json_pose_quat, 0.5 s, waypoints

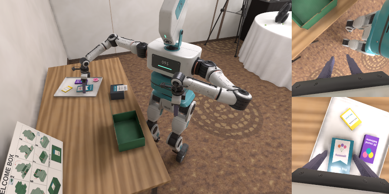R 313 -697 18, 14 -15 -98, -72 -70 0, 108. L 285 175 201, -17 0 -98, -93 -34 16, 50. Base. Camera 1016 448 953, -63 -43 -65, -56 83 0
{"right": {"position": [0.313, -0.697, 0.018], "rotation": [0.040, 0.917, -0.386, 0.096], "gripper": 0.108}, "left": {"position": [0.285, 0.175, 0.201], "rotation": [0.049, 0.816, -0.571, -0.072], "gripper": 0.050}, "base": [0.000, 0.000, 0.000]}

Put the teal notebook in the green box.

{"right": {"rotation": [0.040, 0.918, -0.382, 0.097], "gripper": 0.071}, "left": {"position": [0.285, 0.174, 0.201], "rotation": [0.049, 0.816, -0.571, -0.073]}}
